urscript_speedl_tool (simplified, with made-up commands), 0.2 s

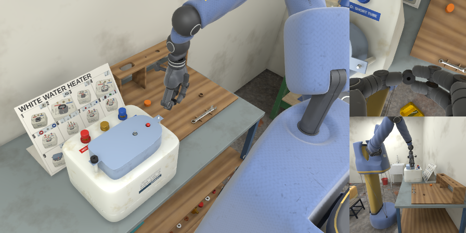R 50 846 940, 0 100 1, 46 -1 89, 14, tips 0 -20 158, 15 17 160, -15 17 160. Base. Camera 1113, 5 70 71, 100 -7 0

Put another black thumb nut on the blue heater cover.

speedl(in_tool([0.028, -0.200, -0.121, 0.01, -0.01, -0.49]), a=5)
rq_move(254)
set_thumb([0.000, 0.000, 0.000])
set_index([0.000, 0.000, 0.000])
set_middle([0.000, 0.000, 0.000])
set_base([0.000, 0.000, 0.00])
